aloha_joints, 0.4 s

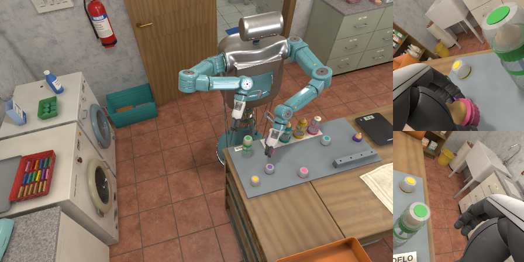R joints 124 45 -109 136 76 -100 128, 406 -222 1069, 0 1 -100, 74 -67 -1, 59, tips 15 10 124, 21 84 125, 4 83 125. L joints 97 5 -104 78 67 -48 46, 541 -94 960, 0 0 -100, -77 64 0, 39, tips 15 -19 124, 21 -73 125, 4 -74 125. Torso joints 321. Base. Camera 1209 -559 2063, -64 9 -76, 24 97 -9
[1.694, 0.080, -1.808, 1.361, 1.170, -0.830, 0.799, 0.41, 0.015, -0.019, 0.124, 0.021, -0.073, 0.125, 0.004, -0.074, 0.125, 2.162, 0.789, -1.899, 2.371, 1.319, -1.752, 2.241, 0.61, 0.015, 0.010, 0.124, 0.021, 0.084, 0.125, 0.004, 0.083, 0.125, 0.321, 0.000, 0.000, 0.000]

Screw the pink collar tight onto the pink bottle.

[1.827, 0.230, -1.749, 1.450, 1.242, -0.986, 0.885, 0.25, 0.016, -0.039, 0.120, 0.020, -0.060, 0.122, 0.004, -0.066, 0.123, 2.159, 0.789, -1.901, 2.371, 1.317, -1.751, 2.242, 0.61, 0.015, 0.009, 0.124, 0.021, 0.084, 0.125, 0.004, 0.084, 0.125, 0.322, 0.000, 0.000, 0.000]
